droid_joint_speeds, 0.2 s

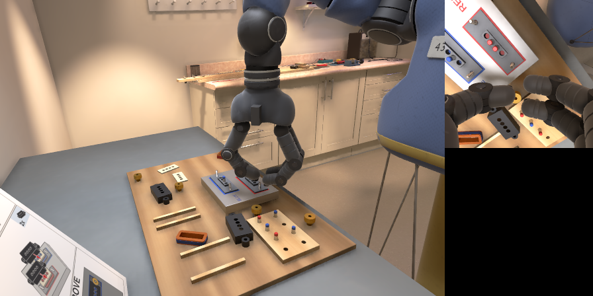R joints 120 29 -117 135 -65 10 53, 529 -94 68, 1 0 -100, -76 65 -1, 7, tips 0 -16 159, 15 14 160, -15 14 160. Torso joints 608. Camera 749 333 319, -30 -88 -36, -94 34 -6

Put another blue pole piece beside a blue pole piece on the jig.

[-0.16, -0.50, 0.20, -0.25, 0.01, 0.03, 1.66, 0.95, 0.000, 0.000, 0.000, 0.000, 0.000, 0.000, 0.000, 0.000, 0.000, 0.005]
